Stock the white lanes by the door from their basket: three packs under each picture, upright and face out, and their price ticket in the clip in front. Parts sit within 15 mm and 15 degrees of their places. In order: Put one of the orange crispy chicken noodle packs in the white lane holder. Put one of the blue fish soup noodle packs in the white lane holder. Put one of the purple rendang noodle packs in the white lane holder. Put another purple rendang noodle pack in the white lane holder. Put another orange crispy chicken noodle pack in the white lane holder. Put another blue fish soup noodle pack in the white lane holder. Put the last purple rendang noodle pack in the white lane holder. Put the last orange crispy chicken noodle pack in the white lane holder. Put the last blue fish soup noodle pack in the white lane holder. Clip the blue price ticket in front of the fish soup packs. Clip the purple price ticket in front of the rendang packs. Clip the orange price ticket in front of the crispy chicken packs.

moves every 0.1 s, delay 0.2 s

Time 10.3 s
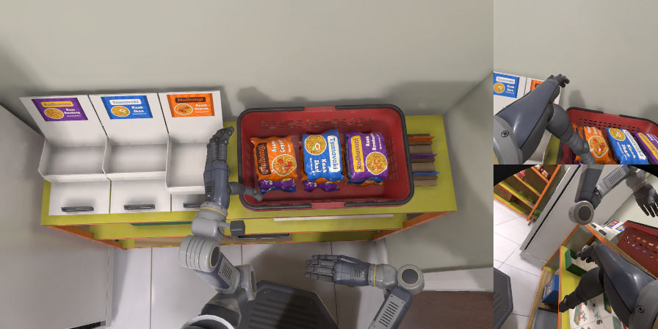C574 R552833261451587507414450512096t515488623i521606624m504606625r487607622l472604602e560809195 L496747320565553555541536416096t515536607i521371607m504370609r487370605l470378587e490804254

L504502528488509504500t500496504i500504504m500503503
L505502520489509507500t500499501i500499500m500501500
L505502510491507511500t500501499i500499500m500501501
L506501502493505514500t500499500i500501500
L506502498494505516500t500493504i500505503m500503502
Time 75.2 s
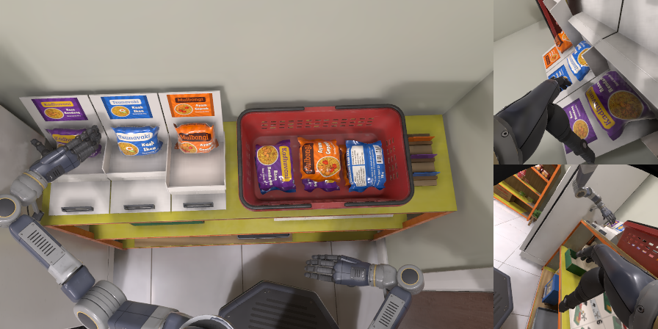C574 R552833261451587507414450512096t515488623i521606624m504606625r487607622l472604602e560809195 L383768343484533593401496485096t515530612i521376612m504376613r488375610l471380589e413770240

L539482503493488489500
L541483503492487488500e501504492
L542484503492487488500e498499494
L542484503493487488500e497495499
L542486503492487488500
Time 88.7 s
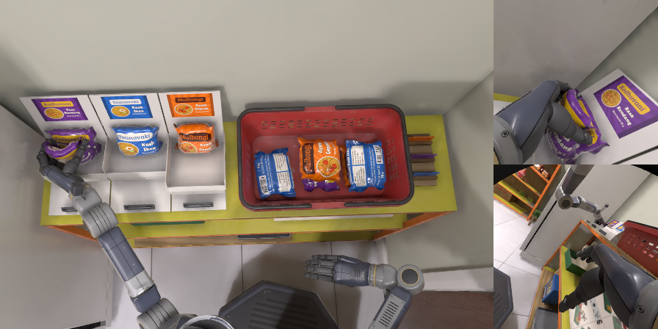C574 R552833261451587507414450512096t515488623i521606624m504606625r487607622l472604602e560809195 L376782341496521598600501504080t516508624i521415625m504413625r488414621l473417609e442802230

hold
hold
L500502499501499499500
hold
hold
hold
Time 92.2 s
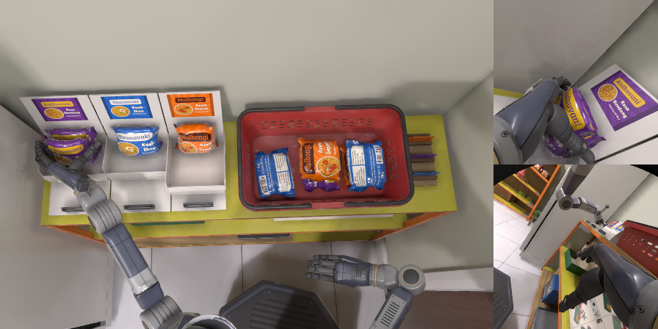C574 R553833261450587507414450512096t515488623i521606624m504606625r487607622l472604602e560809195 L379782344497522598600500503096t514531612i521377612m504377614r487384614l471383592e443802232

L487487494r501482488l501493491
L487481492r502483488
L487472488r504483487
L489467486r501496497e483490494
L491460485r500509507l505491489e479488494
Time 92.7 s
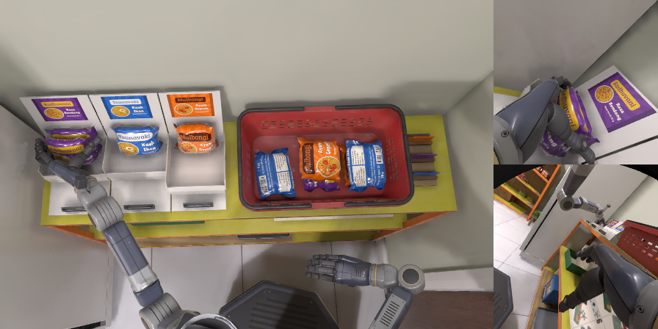C574 R552833261450587507414450512096t515488623i521606624m504606625r487607622l472604602e560809195 L379779344496521598600497505096t515530612i521376612m504376614r487369606l468381591e442802233

L501461489499503503500r499511508l502499499
L512464493498504504500r499510507l502503504
L523471496496506506500l501504504
L533481500494510508500l501503503
L538488502492512509500e491493492
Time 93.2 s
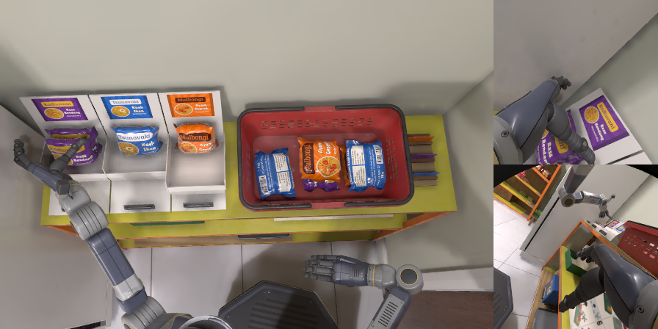C574 R551833261451587507414450511096t515488623i521606624m504606625r487607622l472604602e560809195 L377761338497522598600501503096t515530612i521376612m504376614r488373608l470377586e433797231

L541492503491513510500l500500501e490492493
L543493503491514510500e490492496
L544493504491514510500e489491499
L544493504491513510500e488489501
L544493503491513510500e487487503
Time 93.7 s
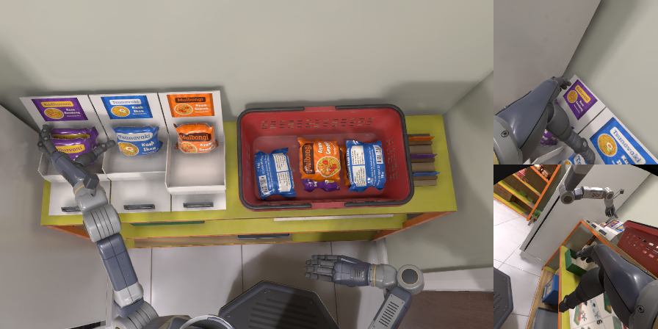C574 R552833261451587507414450512096t515488623i521606624m504606625r487607622l472604602e560809195 L399755340513537592597516480096t515530612i521376612m504376614r487375610l471380589e429793229

L544494502491514509500e486485505
L545495502491514509500e486484508
L546495501492514510500e487482511
L549495500492513510500e487481514
L553496499491513510500e488480519
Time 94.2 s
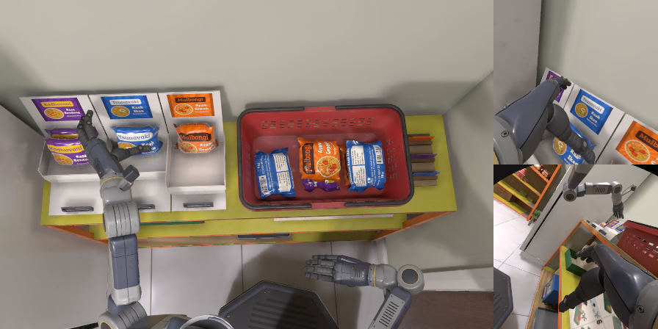C574 R552833261451587507414450512096t515488623i521606624m504606625r487607622l472604602e560809195 L423753342526555579584527453096t515530612i521376612m504376614r487375610l471380589e422786231

L554497498491513509500e490478523
L554498497492513509500e492477525
L554499496492513509500e495476529
L555500496491513510500e498475534
L555501495491513510500e502473537
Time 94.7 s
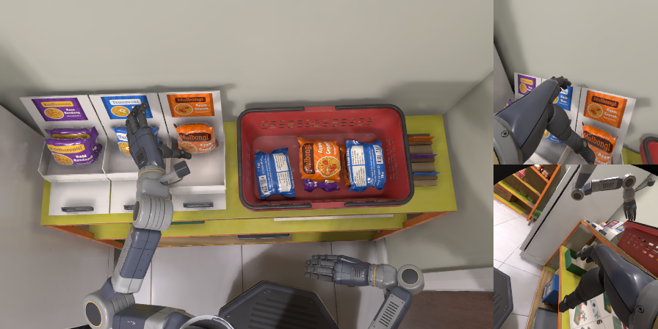C574 R552833261451587507414450512096t515488623i521606624m504606625r487607622l472604602e560809195 L452752341532572562564531430096t515530612i521376612m504376614r487375610l471380589e416775242

L555501495492513509500e507473538
L555502494492512509500e511474539
L554504494493511508500e517476539
L554505494493511507500e524479539
L554506493493510507500e528480538
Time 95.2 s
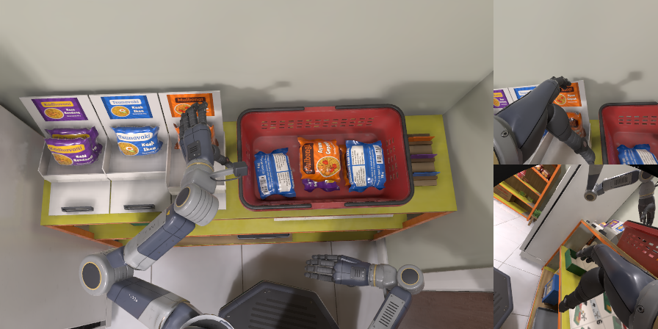C574 R552833261451587507414450512096t515488623i521606624m504606625r487607622l472604602e560809195 L481754338530586541540528412096t515530612i521376612m504376614r487375610l471380589e418760262

L555506493494510507500e533481537
L554507493494510507500e536483534
L554508492494510507500e539484531
L554507492494509507500e541485528
L554508493494509507500e545487525
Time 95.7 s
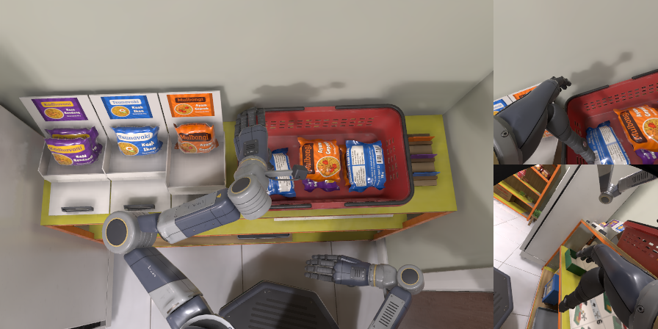C574 R552833261451587507414450512096t515488623i521606624m504606625r487607622l472604602e560809195 L510758335524594524519520404096t515530612i521376612m504376614r487375610l471380589e434750282

L550508493494509506500e544489520
L531505495497506504500
L511500497
hold
L498499499500500499500
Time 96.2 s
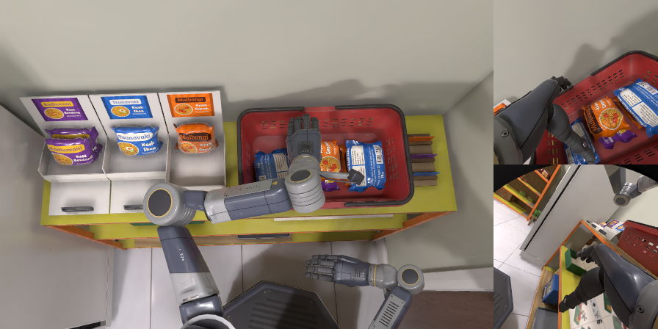C574 R552834261451587507414450512096t515488623i521606624m504606625r487607622l472604602e560809195 L536763331515598511501511401096t515530612i521376612m504376614r487375610l471380589e455743294

L500502501
L508517504497500500500
L516532506494499500500
L518540507493499499500e514517501
L516540506493499499500e512516500
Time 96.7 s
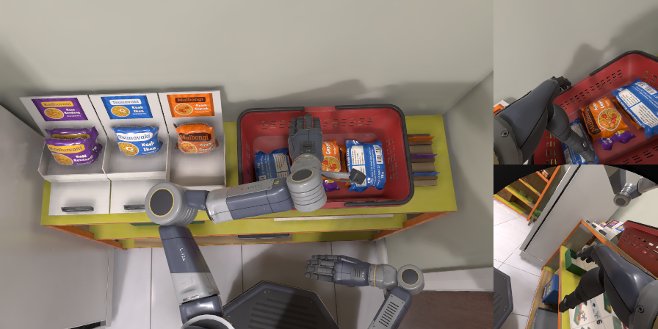C574 R552833261451587507414450512096t515488623i521606624m504606625r487607622l472604602e560809195 L537765332515598509501509400096t515530612i521376612m504376614r487375610l471380589e456745295

L510537503e506517498
L505534501
L501530500
L499528499
L500522499
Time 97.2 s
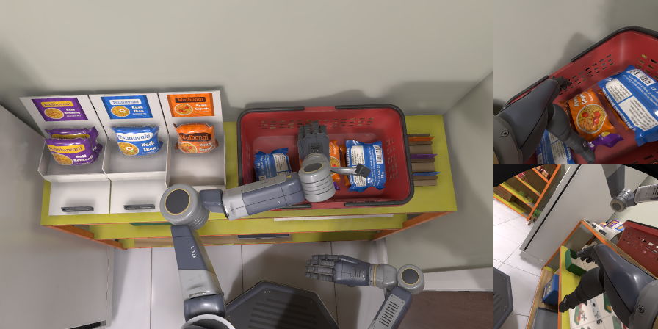C574 R552833261451587507414450512096t515488623i521606624m504606625r487607622l472604602e560808195 L544786335516599500503500400096t515530612i521376612m504376614r487375610l471380589e461754294

L500514499
L500506499
hold
hold
L500500499
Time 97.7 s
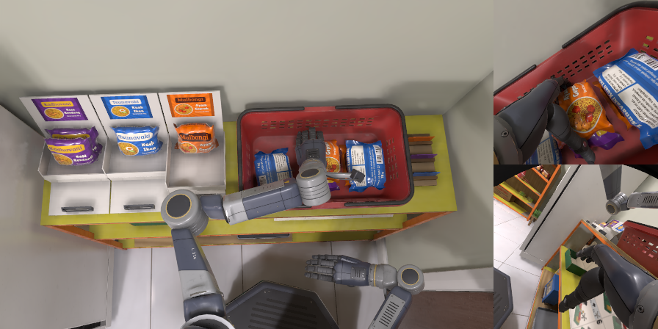C574 R552833261451587507414450512096t515488623i521606624m504606625r487607622l472604602e560808195 L544797335516599500503500400096t515530612i521376612m504376614r487375610l471380589e460760292

hold
hold
L500499500t499498502i500503503m500503503r500504503l501502503
Lt500492505i500512508m500511508r500512508l501510509
L500498501t500489507i500513509m500512509r500512508l501511509
L500498501t500490506i500514508m500513508r500512508l500512509e500495502
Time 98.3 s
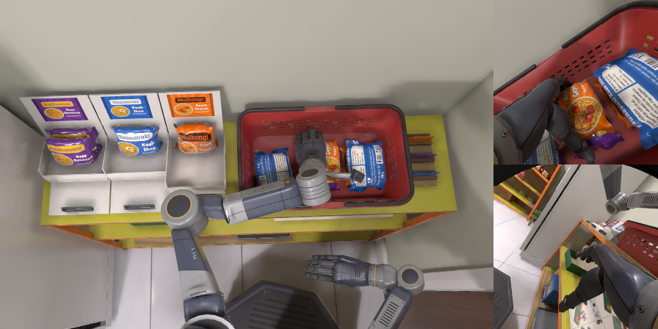C574 R552833261451587507414450512096t515488623i521606624m504606625r487607622l472604602e560808195 L544797335516599500503500400096t515530613i521378614m504377615r487377612l471381591e460760292

L500497501i500513507m500513505r500511505l500511507
Lt500501500i500513504m500513502r500512503l500512507
L500497500t500508495i500512503m500512501r500512501l500506503
L500497500m500506500r500511500l500505502
Lt499504496i500507500m500506500r500505500
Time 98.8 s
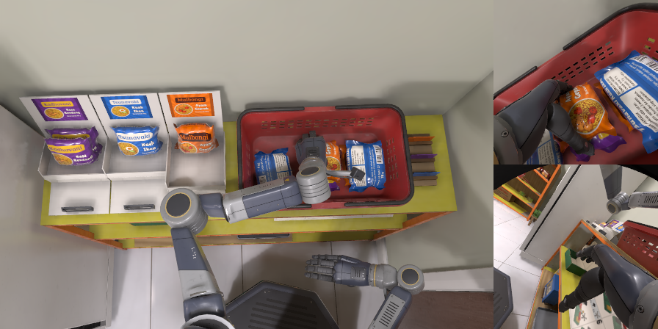C574 R552833261451587507414450512096t515488623i521606624m504606625r487607622l472604602e560809195 L544796336516599500503500400096t516524617i521397624m504398625r487397621l472402606e460759293

L500498499i500506500m500505500r500504500l500501501
L500498499t499496502i500502501m500501500r500504500l500502501
L501498499t500489506i500504501m500501500r500505500l501503501
Lt500485508i500508502m500502500
L500498499t500485507i500509501m500503500
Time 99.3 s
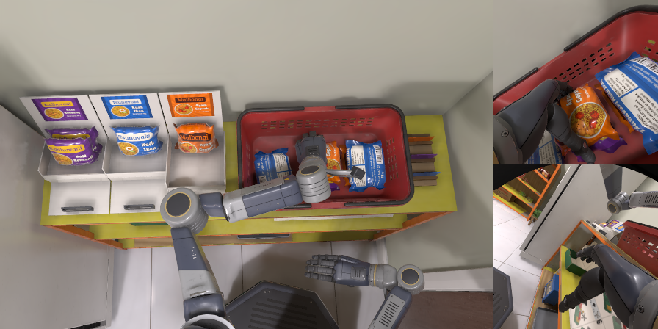C574 R552833261451587507414450512096t515488623i521606624m504606625r487607622l472604602e560809195 L544795336516599500503500400096t515531612i521403625m504405625r487406621l472405607e460758293

Ll500501501
hold
L500499499t500492503i500505500m500502500r500502500l500502501
Lt500491503i500506500m500503500r500503500l500503501
L500498499t500490504i500506500r500504500l500503501
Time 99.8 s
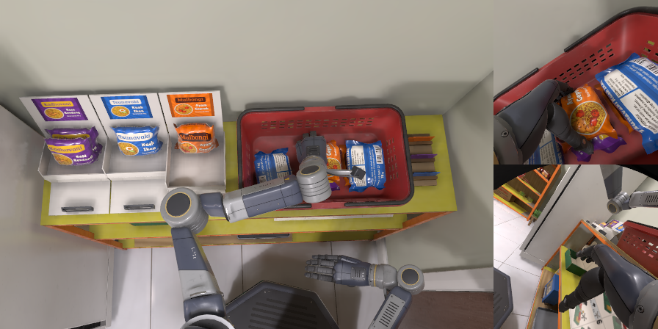C574 R552833261451587507414450512096t515488623i521606624m504606625r487607622l472604602e560809195 L544794336516599500503500400096t516520618i520408626m504408625r487407621l472406607e460758293

Lt500491503i500506500m500503500l500503501
L500497499r500503501l500503501
L500497499t499493502i500506500r500503501
L500496499i500506500m500502500r500503500l501503501
L500494499t499493502i500506500r500503500l501503501
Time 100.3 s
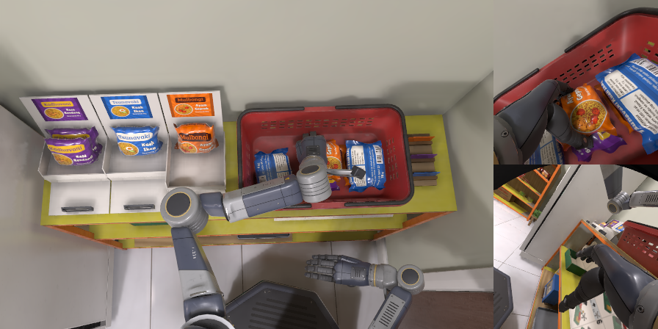C574 R552833261451587507414450512096t515488623i521606624m504606625r487607622l472604602e560809195 L544794336516599500503500400087t517513621i520411626m504411625r487410622l472409608e460758293

L500490499i500507501m500503500r500504500l500504501
L500487499t499489503i500510500m500506500r500507500l500507500
L500484499
L500483499t498489502i500510499m500505499r500505500l500505500
L500488499t498487504i501514499m500510499r500507500l500507500
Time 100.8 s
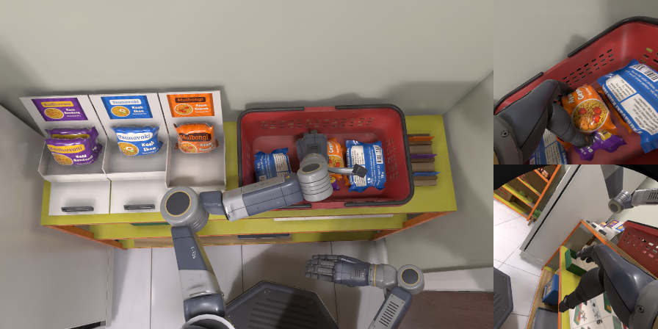C574 R552833261451587507414450512096t515488623i521606624m504606625r487607622l472604602e560809195 L544790336516599500503500400081t517510623i520414626m504415625r487416622l472414609e461756294

Lt498489504i501512500r500510500l500511501
Lt499491503i500509500m500506500
Lt499492502i500506500
Lt499494502i500504500
Lt499494502m499500501
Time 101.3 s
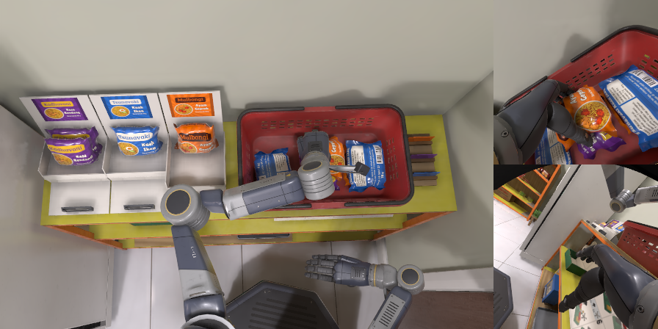C574 R552833261451587507414450512096t515488623i521606624m504606625r487607622l472604602e560809195 L544786336516599500503500400075t516512623i521420626m505424625r487426622l472423609e461754294

Lt499494502
Li500504500
Lt499493502
hold
Lt499494502i500504500
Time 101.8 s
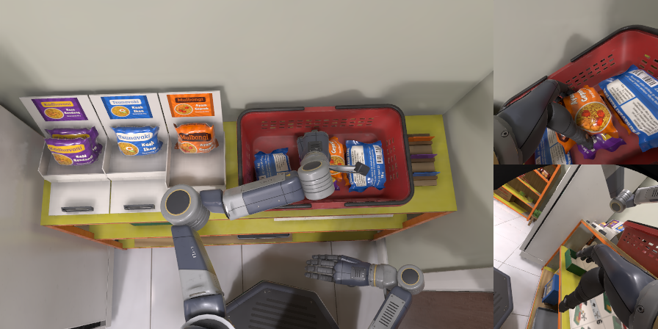C574 R552833261451587507414450512096t515488623i521606624m504606625r487607622l472604602e560809195 L544786336516599500503500400078t516514622i521419626m504423626r487426622l472425610e461754294

hold
hold
hold
hold
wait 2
Li500503499
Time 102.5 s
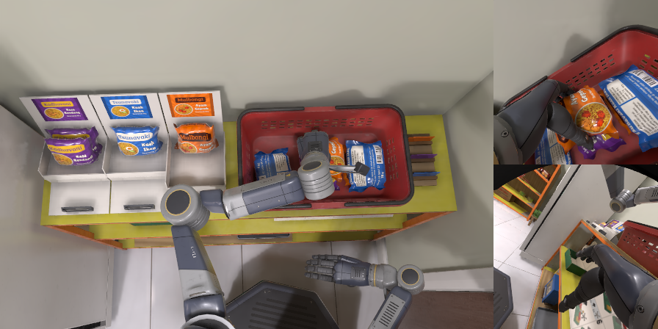C574 R552833261451587507414450512096t515488623i521606624m504606625r487607622l472604602e560809195 L544786336516599500503500400079t516515622i521419626m504423626r487426622l472425610e461754294

hold
hold
L500487499
L500469499e502483504
L499457499e502476505
L497455499e501476504
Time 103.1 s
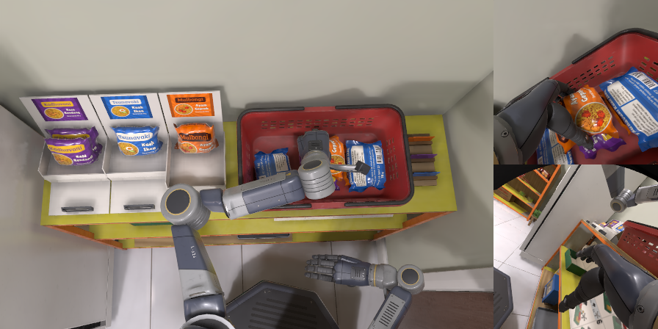C574 R552833261451587507414450512096t515488623i521606624m504606625r487607622l472604602e560809195 L544782336516599500503500400079t516515622i521419625m504423626r487426622l472425610e461754294

L491460499501502502500e497478502
L485466500504506504500e492479500
L478472502506509507500
L473477502508511509500
L470480502510512510500
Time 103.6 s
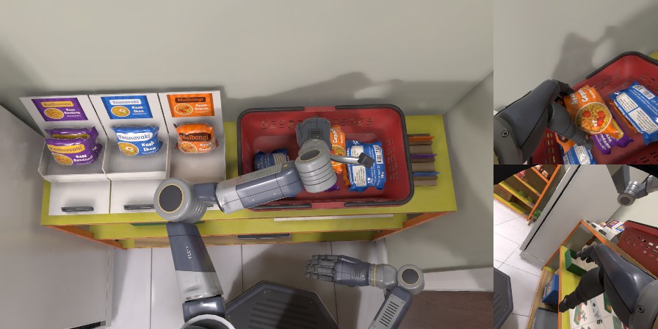C574 R552834261451587507414450512096t515488623i521606624m504606625r487607622l472604602e560808195 L539762337512599504497504400078t516514622i521419625m504423626r487426622l472425610e460741296

L468484502510512510500
L467486502509512510500e468495487
L467487502509513510500e466495484
L469490502510513510500e468499483
L472493502510512510500e472501483
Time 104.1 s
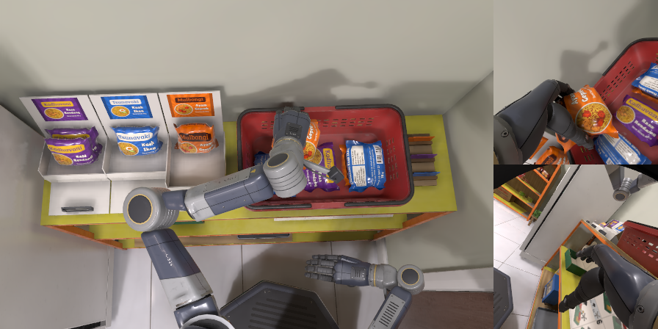C574 R552833261451587507414450512096t515488623i521606624m504606625r487607622l472604602e560809195 L521752339496598520472518406078t516514622i521419625m504423626r487426622l472425610e446736291

L475494501509512510500
L475495501509512510500
L475497501509512510500
L474498500509512510500
L474499500510513510500e475508474
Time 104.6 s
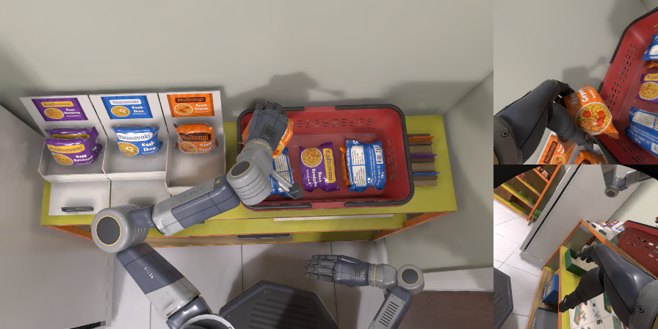C574 R552833261451587507414450512096t515488623i521606624m504606625r487607622l472604602e560809195 L506749341485591539447526419078t516514622i521419625m504423626r487427622l472425610e430737281

L475500499510513510500
L475501498509512510500
L476502498509512510500
L478503497510512510500
L479504497510512510500
